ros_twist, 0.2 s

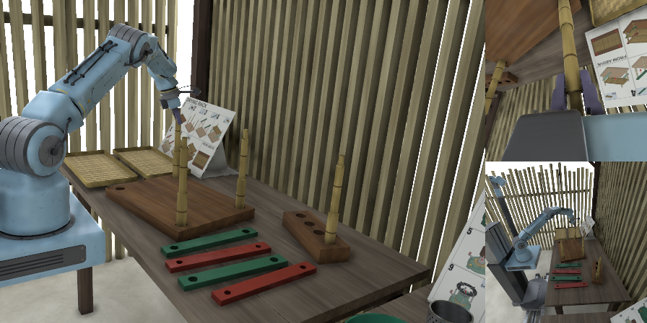R 621 423 992, 32 -9 -94, 24 97 -1, 19. Base. Camera -93 -967 1308, 56 78 -28, 82 -57 8

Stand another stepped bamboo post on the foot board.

twist: {linear: {x: 0.001, y: 0.002, z: -0.037}, angular: {x: 0.00, y: 0.00, z: 0.00}}
gripper: {position: 0.000}
cmd_vel: {linear: {x: 0.000, y: 0.000}, angular: {z: 0.00}}
